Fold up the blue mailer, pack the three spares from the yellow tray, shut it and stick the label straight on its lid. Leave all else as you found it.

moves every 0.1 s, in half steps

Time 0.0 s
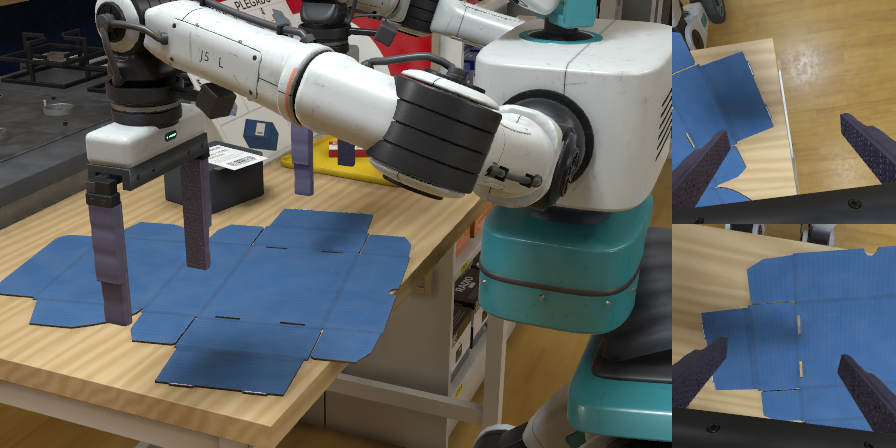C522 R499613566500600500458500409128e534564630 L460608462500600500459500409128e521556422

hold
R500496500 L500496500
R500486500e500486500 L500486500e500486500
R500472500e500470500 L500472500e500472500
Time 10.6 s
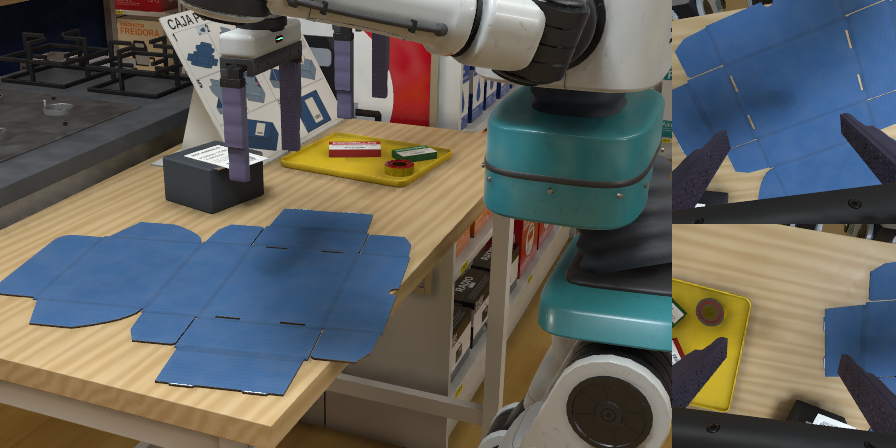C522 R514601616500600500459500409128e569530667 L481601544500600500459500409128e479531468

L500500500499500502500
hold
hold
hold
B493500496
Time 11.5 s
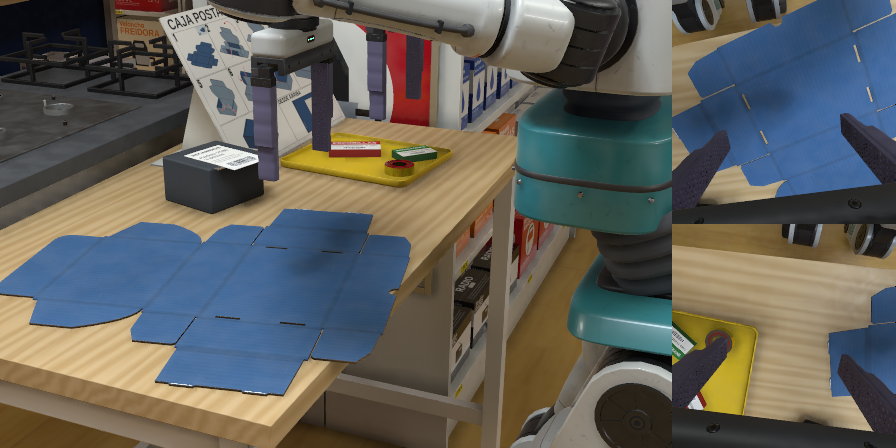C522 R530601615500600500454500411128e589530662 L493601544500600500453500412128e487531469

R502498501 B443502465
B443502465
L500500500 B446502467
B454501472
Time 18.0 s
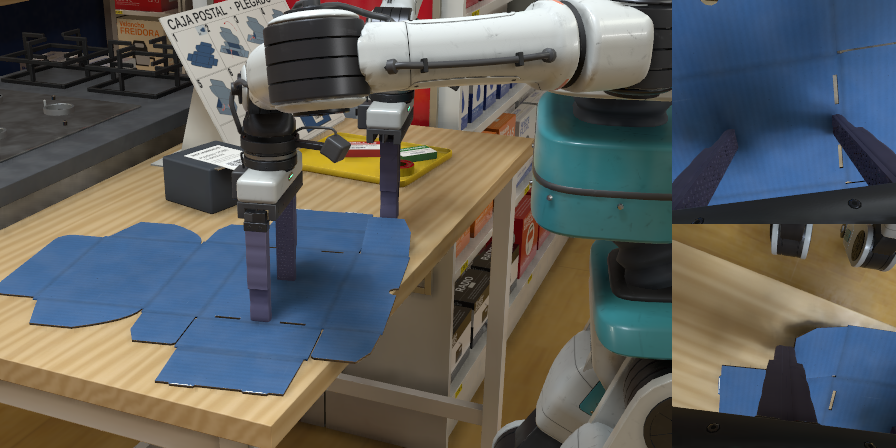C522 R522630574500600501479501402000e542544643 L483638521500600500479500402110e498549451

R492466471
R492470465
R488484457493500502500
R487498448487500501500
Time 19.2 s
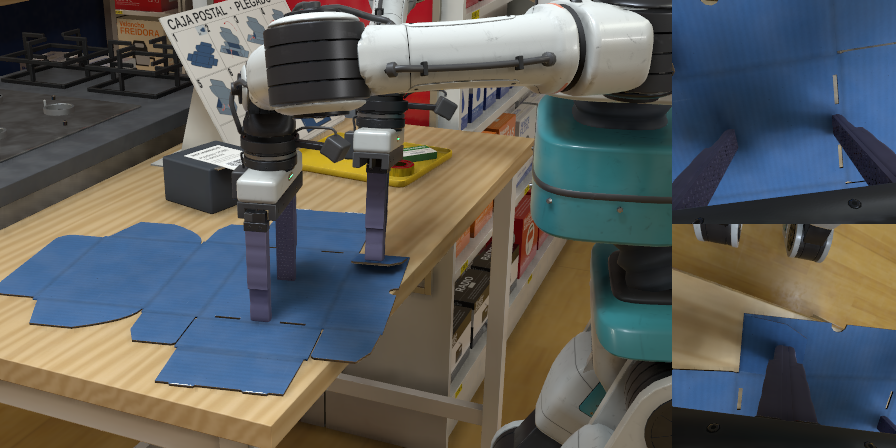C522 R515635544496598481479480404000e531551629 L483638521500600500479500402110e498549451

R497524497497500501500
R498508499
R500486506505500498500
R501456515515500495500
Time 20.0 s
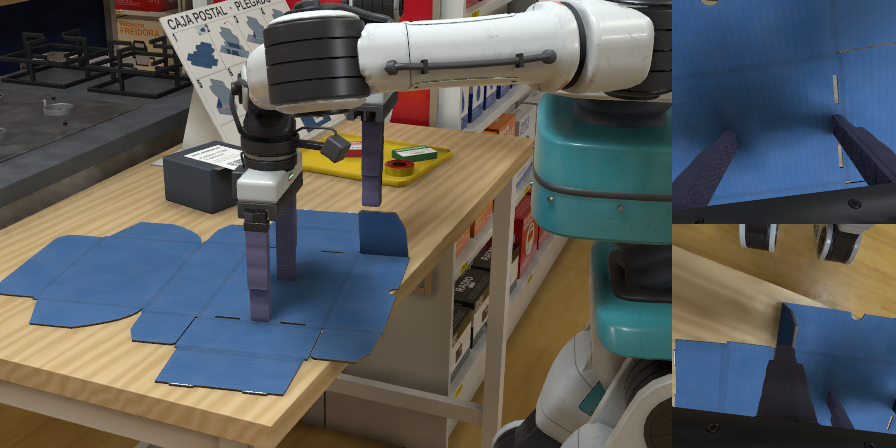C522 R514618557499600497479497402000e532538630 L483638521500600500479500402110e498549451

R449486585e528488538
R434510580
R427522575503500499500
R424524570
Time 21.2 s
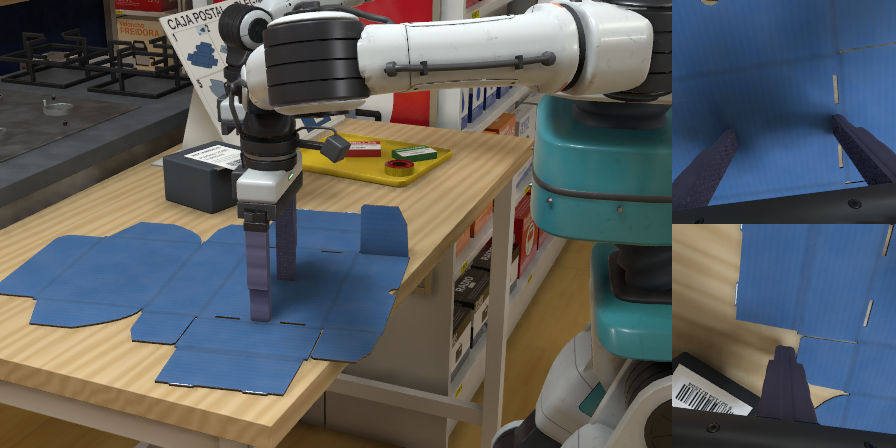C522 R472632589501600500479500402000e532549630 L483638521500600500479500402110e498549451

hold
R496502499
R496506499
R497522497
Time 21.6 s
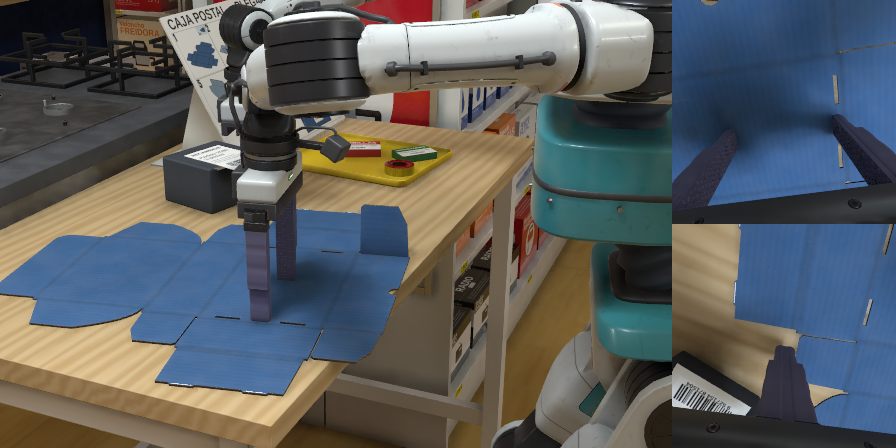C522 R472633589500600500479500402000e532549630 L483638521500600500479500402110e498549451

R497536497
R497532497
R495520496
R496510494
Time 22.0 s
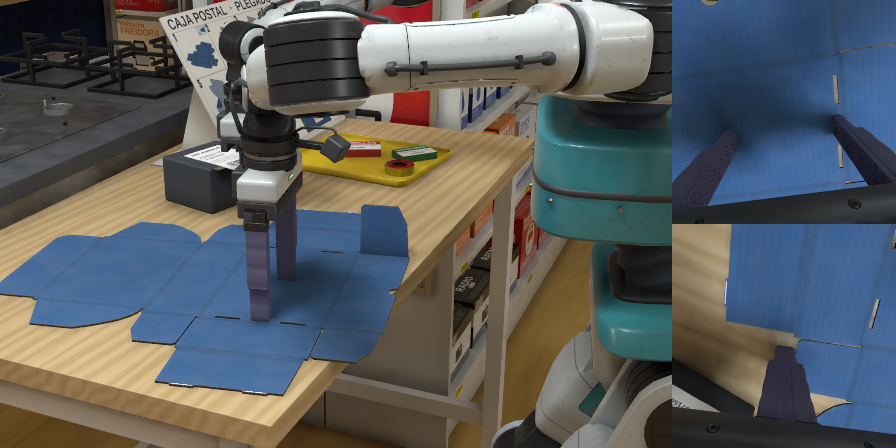C522 R471638588500600500479500402000e531552629 L483638521500600500479500402110e498549451

R497506492
R496502494
R497500497
R497494497
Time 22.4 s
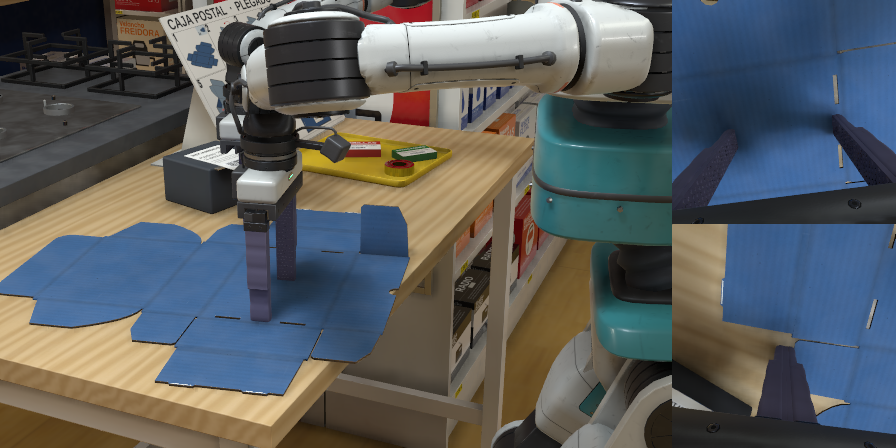C522 R471638587500600501479501402000e530552628 L483638521500600500479500402110e498549451

R498486495
R497476492
R495466490
R494462483
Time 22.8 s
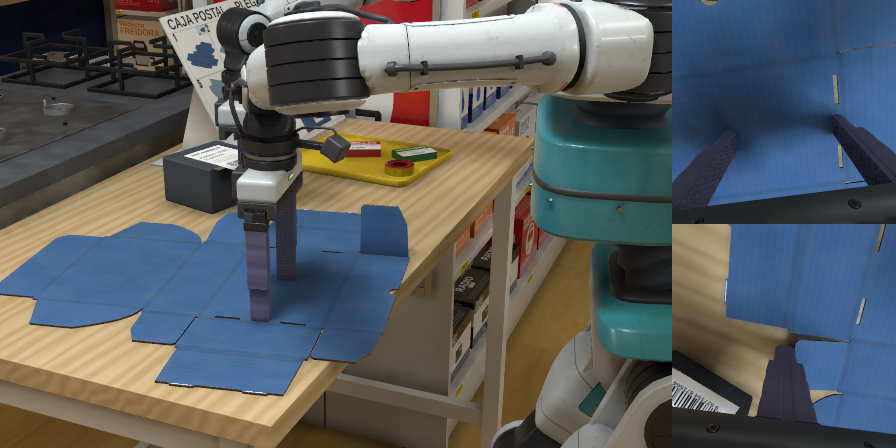C522 R471632586500600501479501402000e530550628 L483638521500600500479500402110e498549451

R494462476e493478489
R492466471e491478484
R491472467497498501500e491484484
R488486457493498502500e493494485
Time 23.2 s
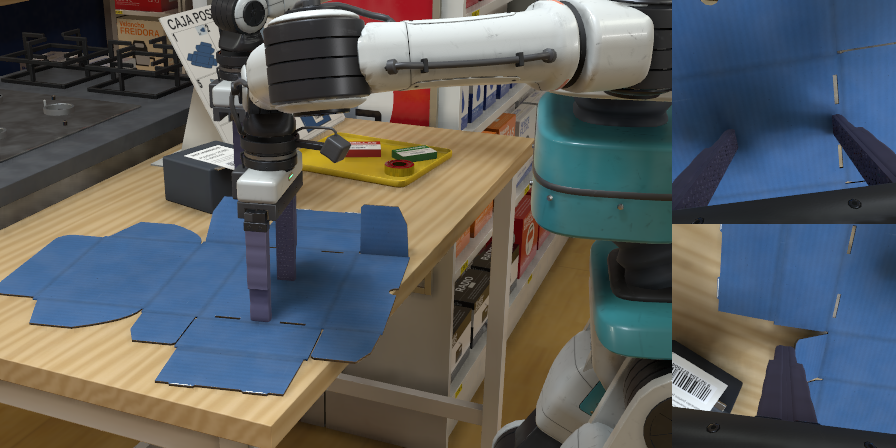C522 R470624581499600500479500402000e529545625 L483638521499600500479500402110e498549451

R487498448487500501500
R482504433482500502500
R480504428483500504500
R482512429486500503500
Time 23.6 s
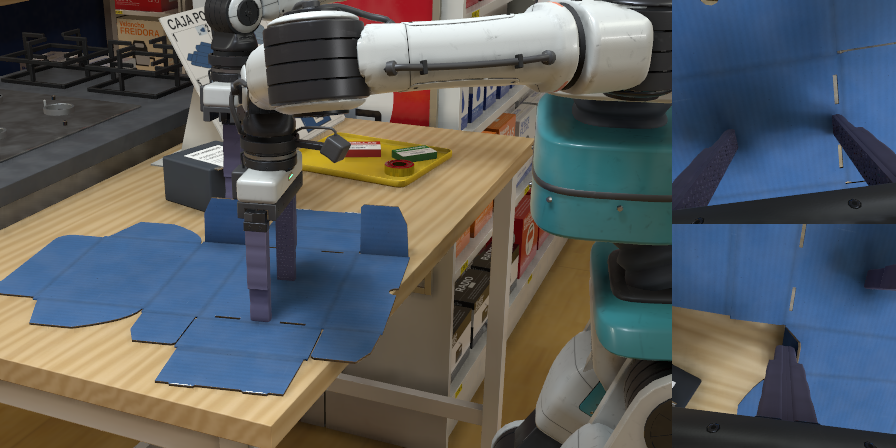C522 R467624566497599489479489403000e527547621 L483638521500600500479500402110e498549451

R483528436489500502500
R486544448490500503500
R489552462490500503500e496528483
R491550478491500501500e498524489
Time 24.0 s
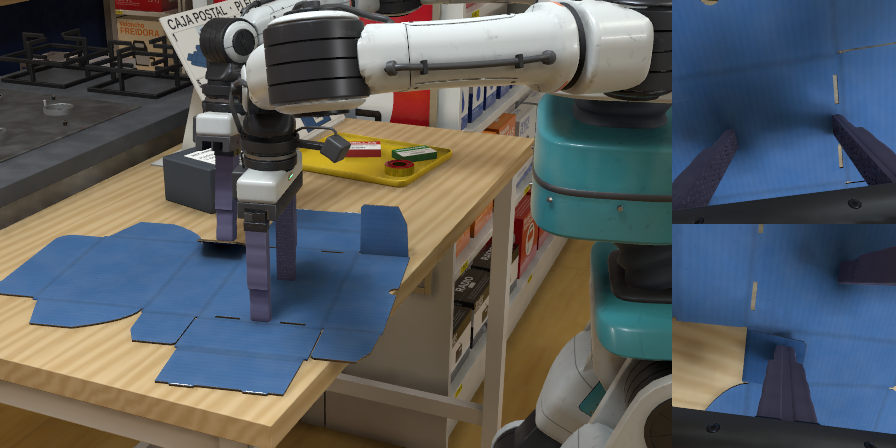C522 R465633556496598482479481404000e525553615 L483638521500600500479500402110e498549451

R495540490
R497524497497500501500
R498508499 L501520498
R500484506507500498500 L499498497
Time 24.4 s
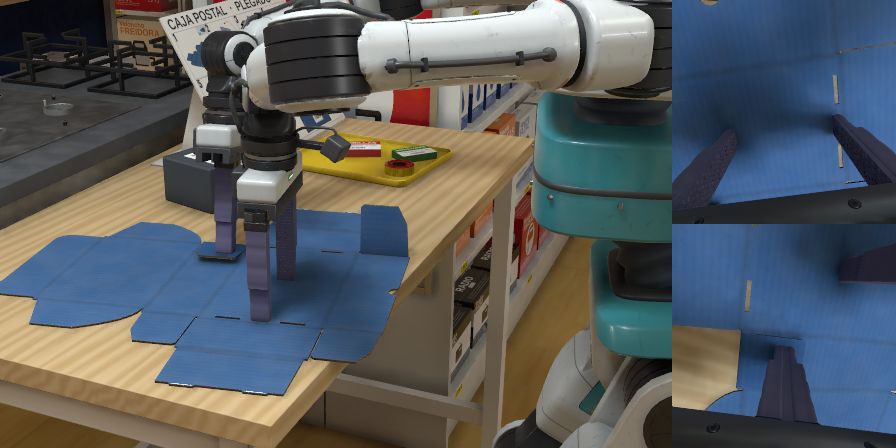C522 R464636555495598480479479404000e525555614 L483638521499600500479500402110e498548451

R503452514515500495540 L497470492500500500460
R512416513521500495540 L477448470502500501460
R525404501524500494540 L458448446500500500460
R545430472519500494540e495444473 L445466430e518480451
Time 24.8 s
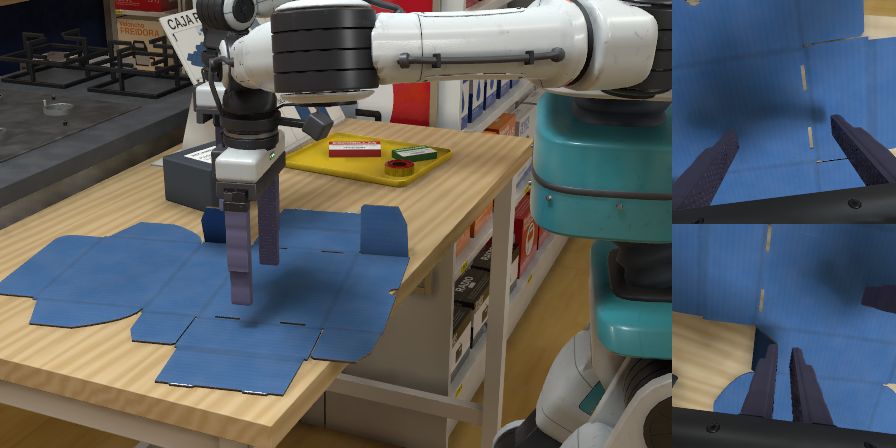C522 R468618556499600496479496402025e523545611 L477628513500600500479500402096e501545445

R565466446512500496540e496460477 L439480424500500500460e521486456
R576496435507500498540 L438488421500500500460
R574518434503498499540 L437492423498500499460
R553556450500498500540 L430508435498500499460
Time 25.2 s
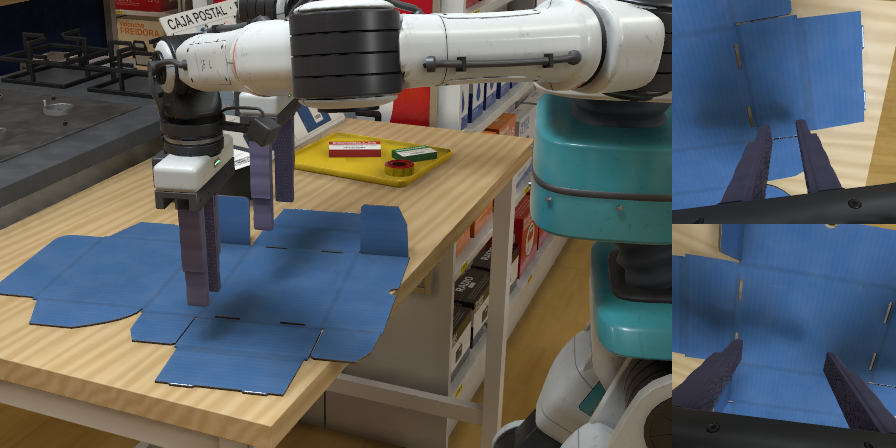C522 R484619542499600501480500402104e523540606 L463626496500600500479500402019e505543435

R530586473498500499534 L427526449499500502471
R513586488e495544490 L436534465499500502500
R503566497e497528492 L452530480
R502542501e498518493 L473516492
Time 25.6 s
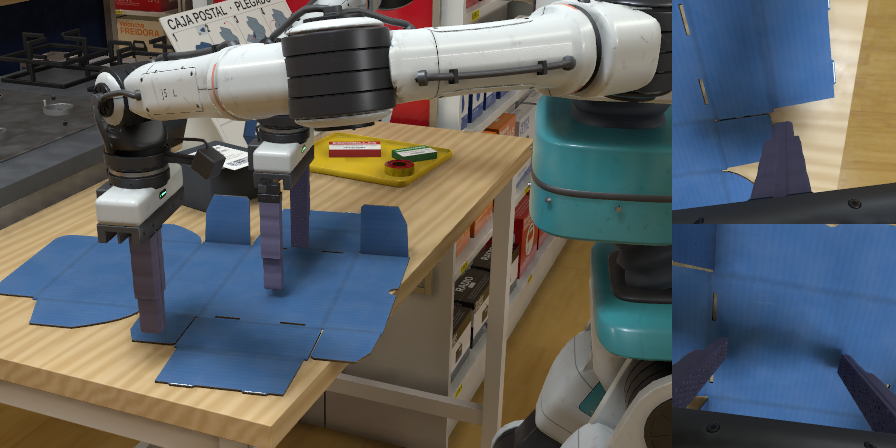C522 R487636540500600500479500402128e522549604 L451632488501600500479501402000e504548437

R500526500e499514497 L492506499
R501528498 Le499492502
R500534500e500524496
R500538500e501528498
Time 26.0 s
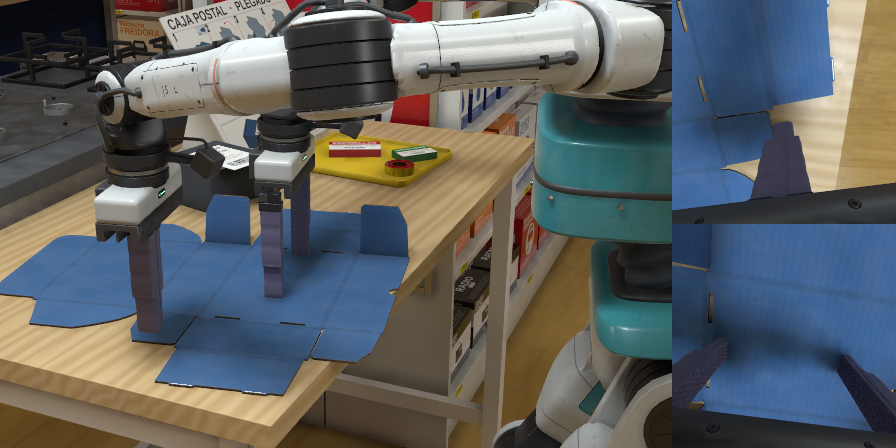C522 R487638540499600500479500402128e522550603 L451632489499600500479500402000e503547438

Re501520498
hold
hold
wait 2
L494504500
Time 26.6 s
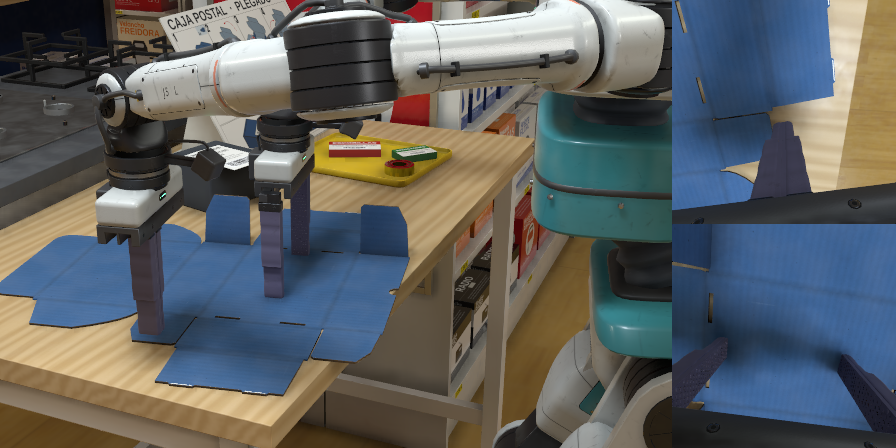C522 R487638540500600500479500402128e522550603 L451632489499600500479500402000e503547438

hold
L494504500
L494504500
L496504500
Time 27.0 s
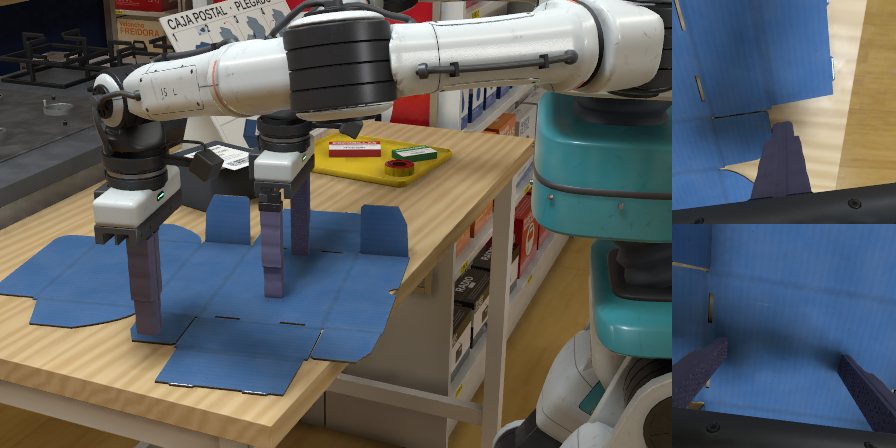C522 R487638540500600500479500402128e522550603 L450632489500600500479500402000e503547439

hold
L497510501
L497528503
L497538503
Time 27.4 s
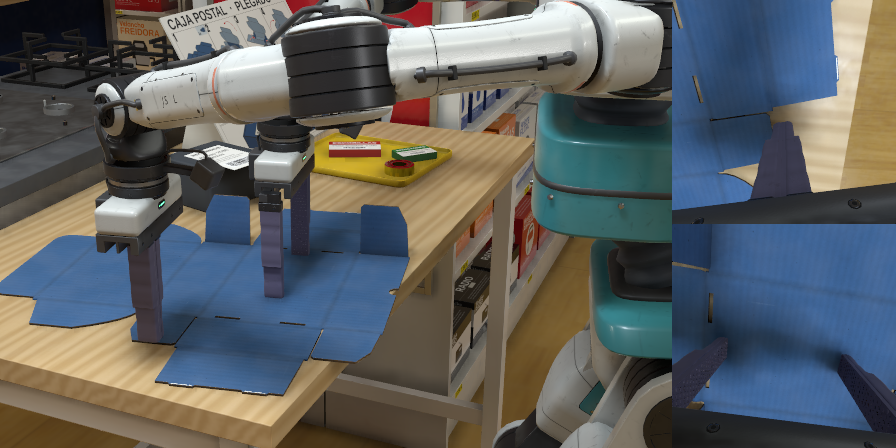C522 R487638540500600500479500402128e522550603 L450636489500600500479500402000e503548439

L499530504
L498518506
L499508508
L499504508
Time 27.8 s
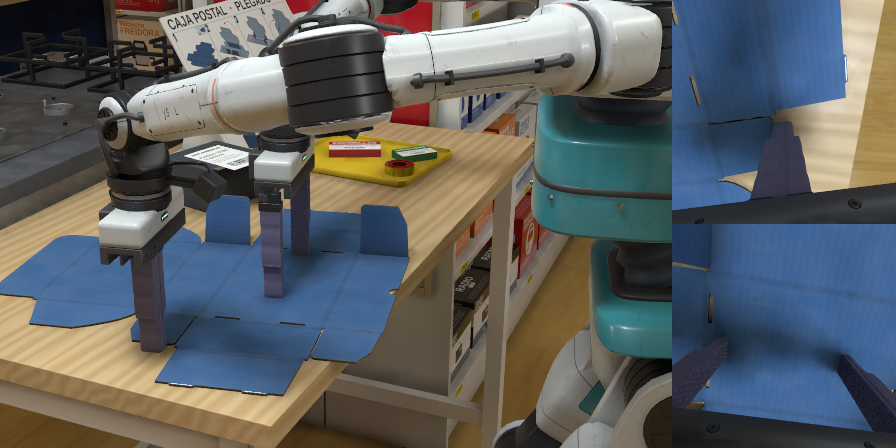C522 R487638540500600500479500402128e522550603 L451638490499600500479500402000e502550440

L498502506
L498498506
L498492506
L498484506
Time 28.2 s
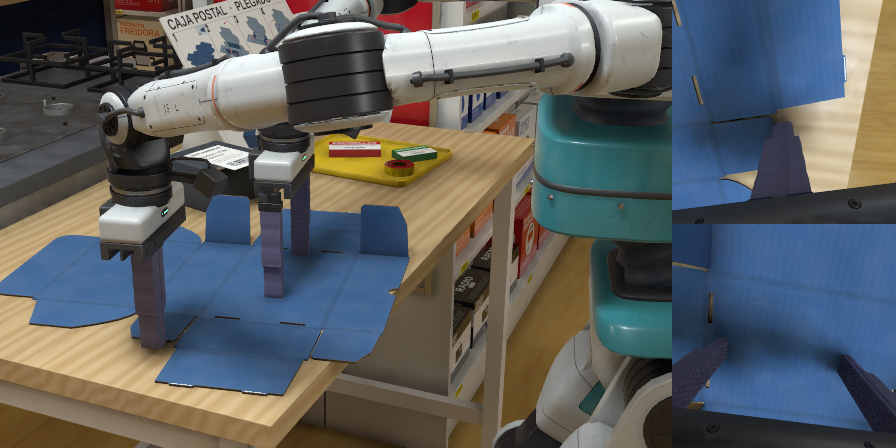C522 R487638540500600500479500402128e522550603 L451637490499600499479499402000e502550440

L498474510
L499468515
L500464522
L503464527
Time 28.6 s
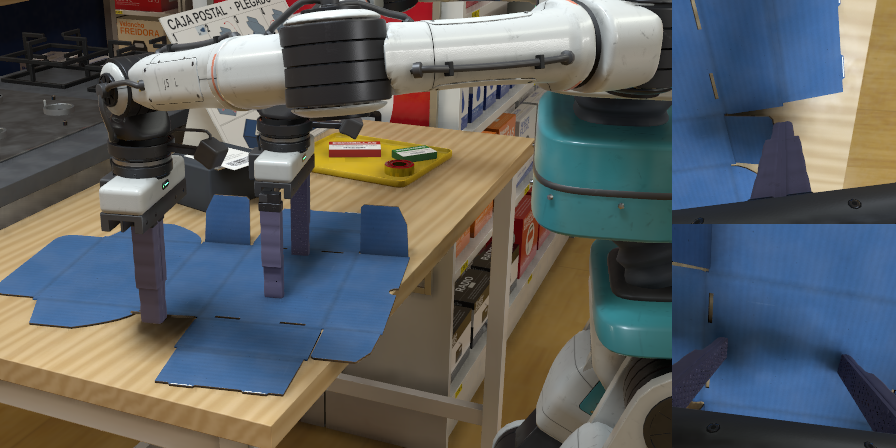C522 R487638540500600500479500402128e522550603 L451629493499600499479499402000e502547441

L504468534
L505478538505500498500
L506492545510500497500
L509504557514502497500e495502513
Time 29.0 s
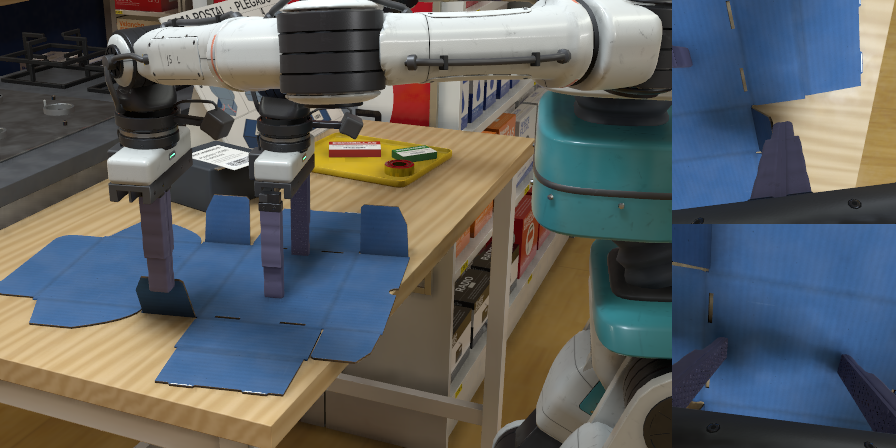C522 R487638540500600500479500402128e522550603 L453624501500600503479503402000e501545443

L511502566517502496500e494502515
L513500569517500496500e494506517
L513518569514500497500e491514524
L511536562510500495500
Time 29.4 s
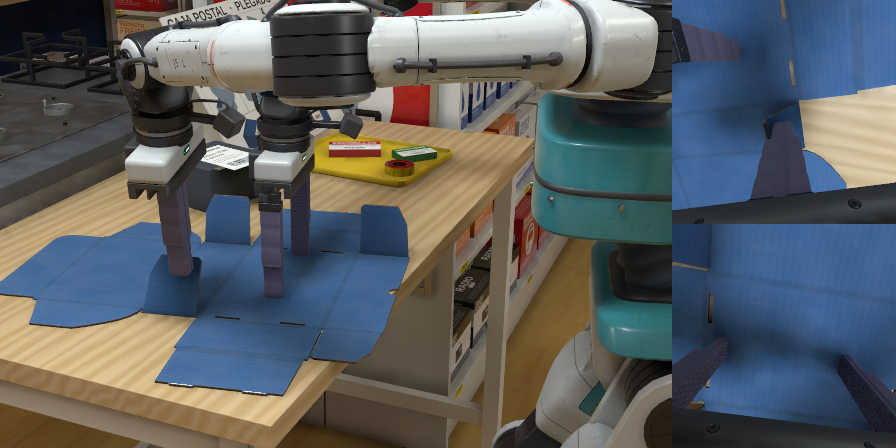C522 R487638540500600500479500402128e522551603 L456626516503599514479514403000e500546447

L508550548510500497500
L504554534510500497500
L501548520507500498500
L498536510
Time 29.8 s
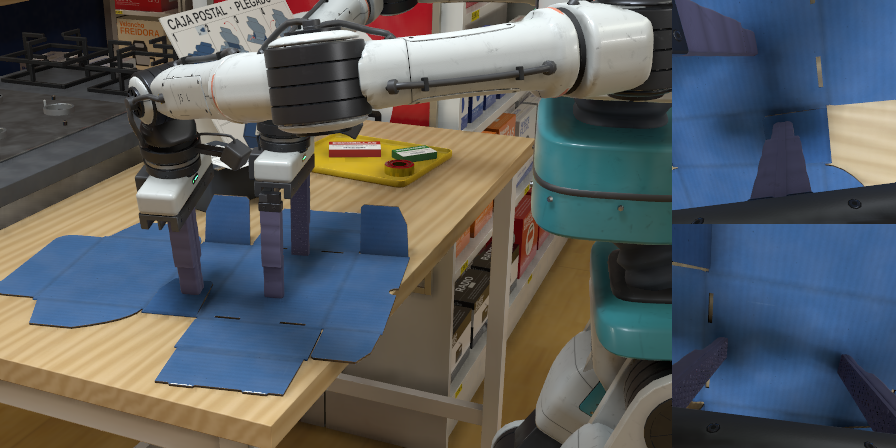C522 R487638540500600500479500402128e522551603 L457635522504598519479520404000e499553451

L497520503503500499500
L496504499498500499500
L495478490491500501500
L494446476486500503500
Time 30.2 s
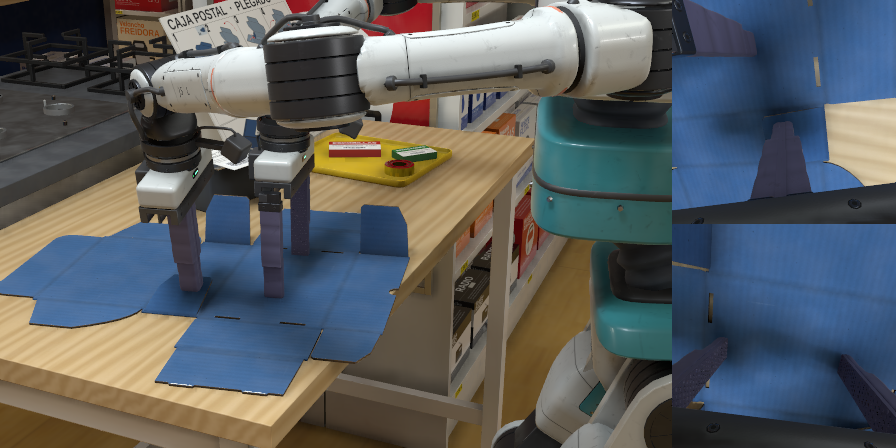C522 R487638540500600500479500402128e522551603 L457632521503599515479516404000e498552452

L493424461482500504500e502440494
L498424442480500503500e506440485
L512442423482500502500
L531470413487500501500
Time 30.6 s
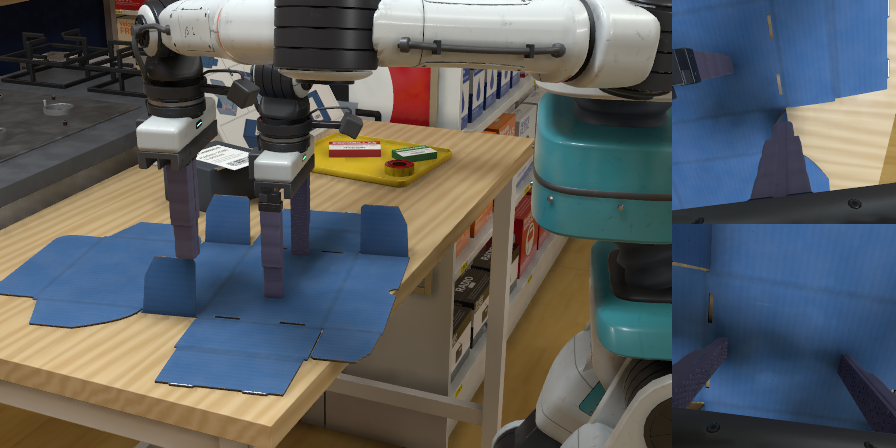C522 R487638540500600500479500402128e522551603 L460617507500600502479502402000e500541446

L546498417
L561518423
L567526425
L569530430e548508428
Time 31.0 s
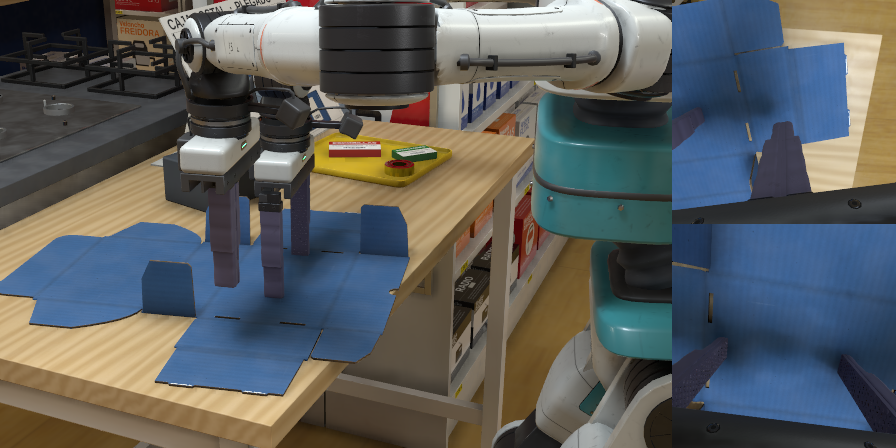C522 R487638540500600500479500402128e522551603 L474620490499600501479500402000e510541428

L575536438e553508432
L579538449e552514441
L583542461e549518450
L579542472
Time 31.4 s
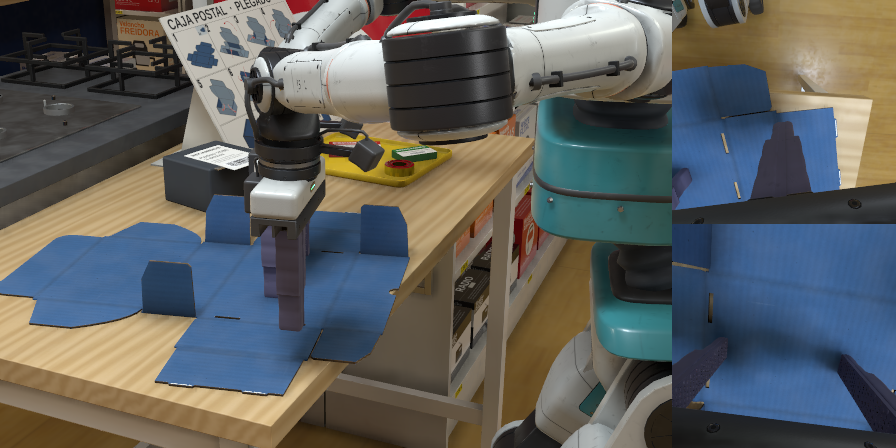C522 R487638540500600500479500402128e522551603 L493628480499600501479500402000e522544414

L565536480
L544526485
L518514492
L501506498
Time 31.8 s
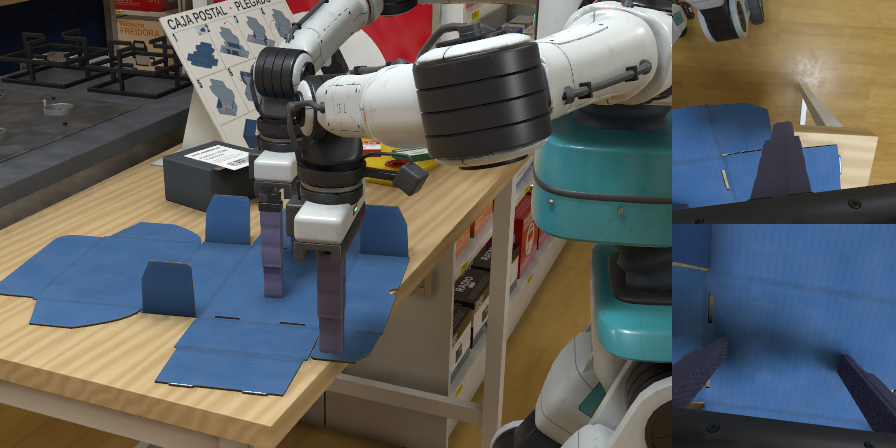C522 R487638540500600500479500402128e522551603 L501632478499600500479500402000e528547409

hold
hold
L497520503
L498538506
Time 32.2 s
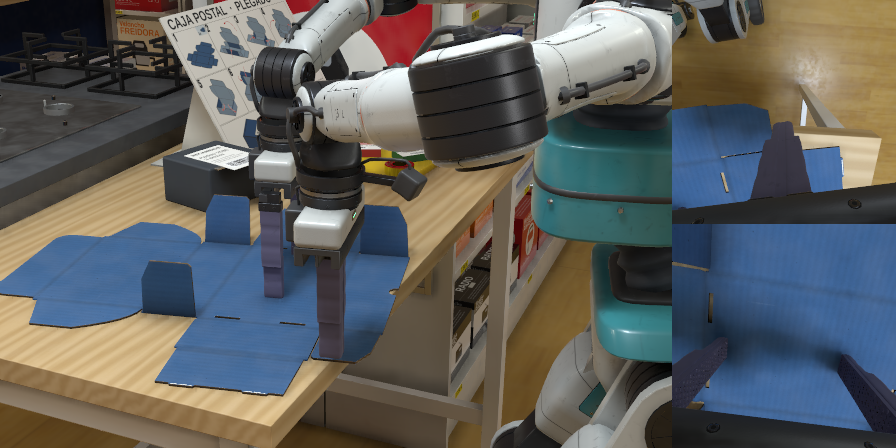C522 R487638540500600500479500402128e522551603 L501635478500600500479500402000e527547410

L500534506
L498520506
L498510506
L499504508
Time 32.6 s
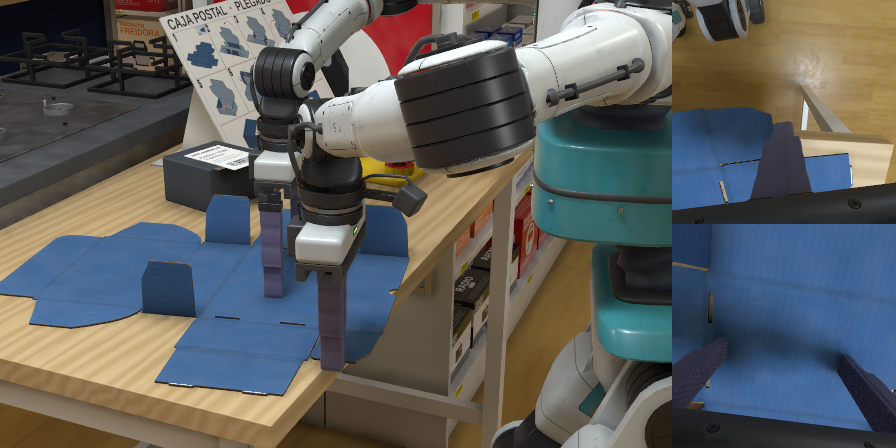C522 R487638540500600500479500402128e522551603 L502638479500600500479500402000e525549411

hold
L498500506
L498494506
L498486506
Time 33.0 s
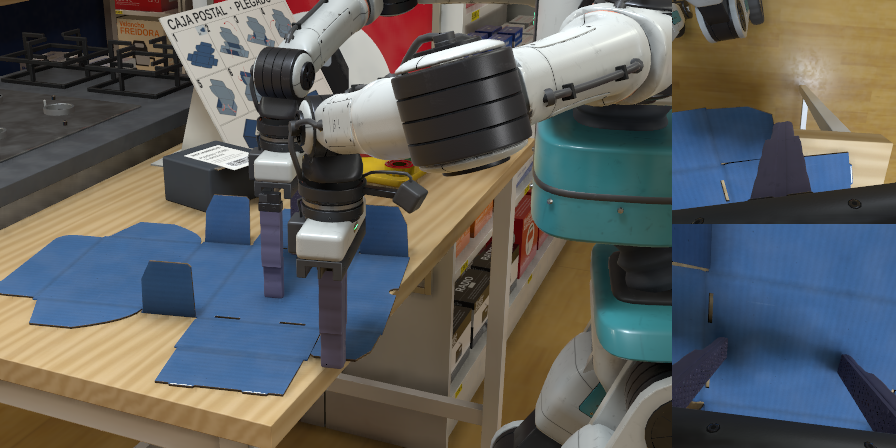C522 R487638540500600500479500402128e522551603 L502637479500600499479499402000e524548412

L498476510
L500468513
L501464520
L503464525
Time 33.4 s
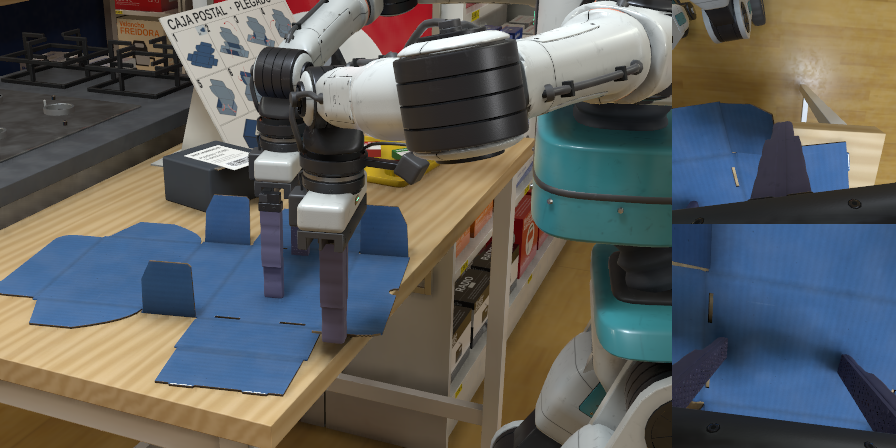C522 R487638540500600500479500402128e522551603 L502630482500600499479499402000e524546412

L503466531e483478517
L506472536503500499500e480478520
L507488543507500498500e480492518
L508502552514500497500
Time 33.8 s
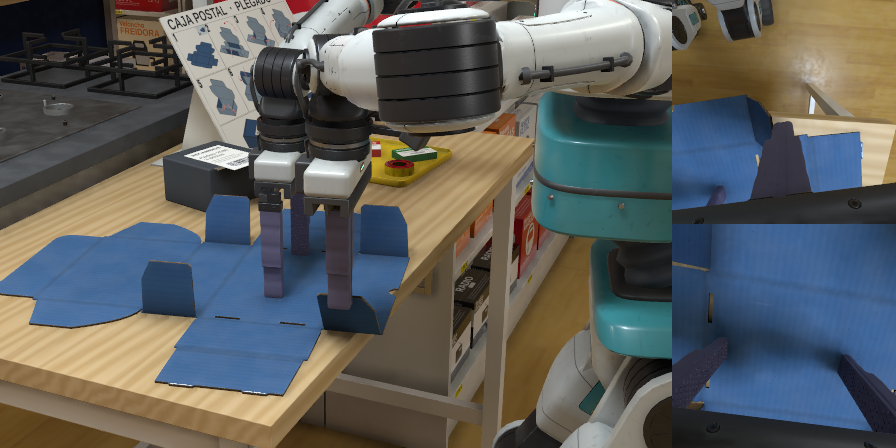C522 R487638540500600500479500402128e522550603 L504624490500600502479502402000e520543416

L509502561517500496500
L513498569517500496500
L512510571517500496500
L511530566514500497500
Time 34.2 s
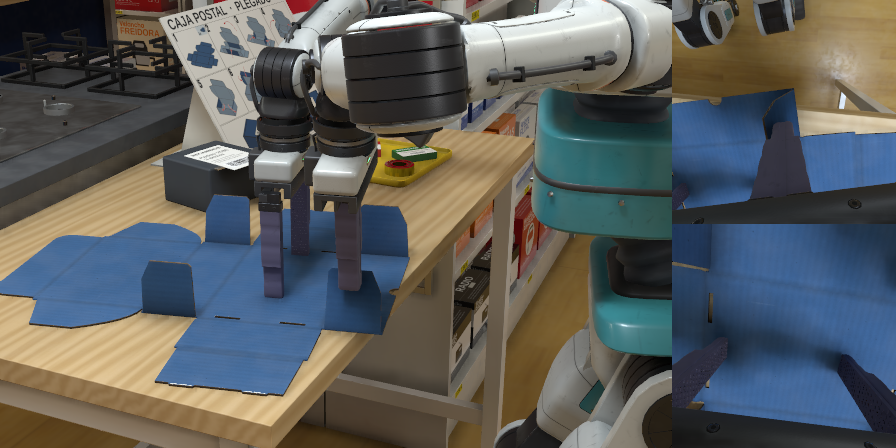C522 R487638540500600500479500402128e522550603 L507626504503599513479514403000e515544421

L508544552510500497500e475518531
L505552538510500497500e481520523
L500546522
L500538511505500498500
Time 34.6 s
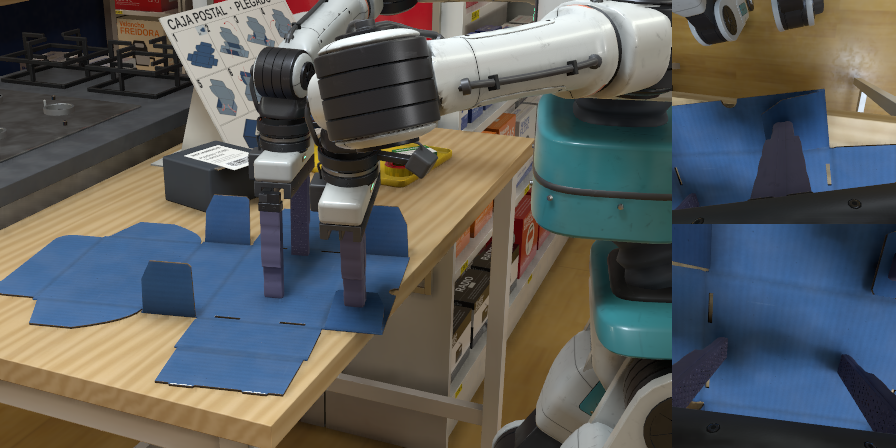C522 R487638540500600500479500402128e522550603 L509635512504598519480519404000e510549427

L499526504
L497514501503502499500
L497502497496508500500
L496488494490516503500
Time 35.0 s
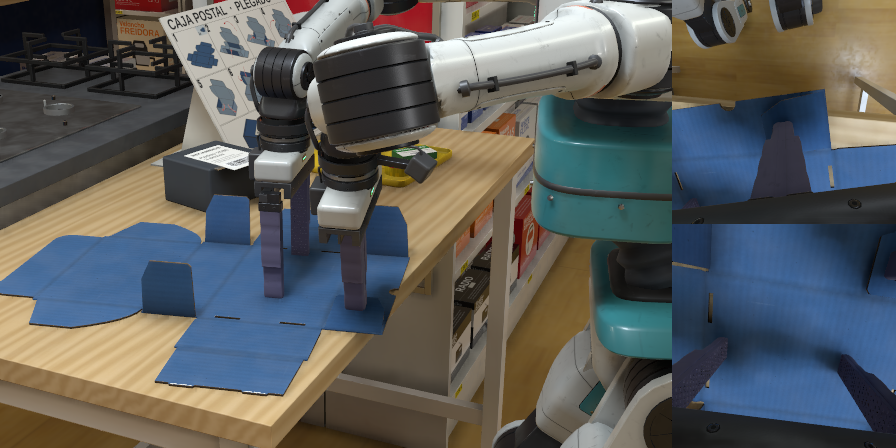C522 R487638540500600500479500402128e522551603 L509635511504598517475517405000e510549427

L495470490485524505500
L494458487483528506500
L493456485483528506500
L493458485483528506500
